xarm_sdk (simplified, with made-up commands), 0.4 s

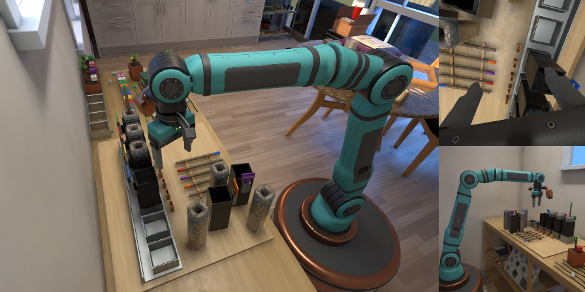R 755 143 1015, 0 0 -100, 71 70 0, 88. Camera 696 626 1490, -9 -74 -67, -100 5 8
arm.set_servo_cartesian([755.4, 143.4, 1014.6, 179.9, -0.1, 134.6])
arm.set_gripper_position(676)

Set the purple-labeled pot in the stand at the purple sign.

arm.set_servo_cartesian([636.4, 134.4, 1006.2, 179.9, -0.1, 167.1])
arm.set_gripper_position(707)
